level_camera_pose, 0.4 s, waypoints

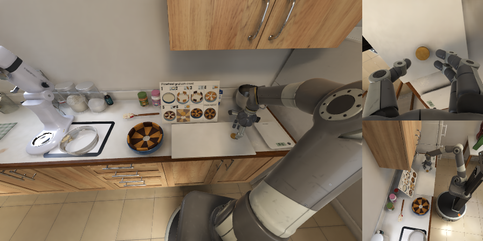R 370 622 481, 0 100 0, 42 0 91, 58, tips 0 -42 176, 30 40 178, 0 39 178, -30 125 157. Base. Head 11 47. Camera 695, 0 73 68, 100 0 0
R592655370500600500542500591058t500500500i500500500m500500500r500500500 B500500500 E500500

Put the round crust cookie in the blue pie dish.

R592664370500600500542500591058r500501500
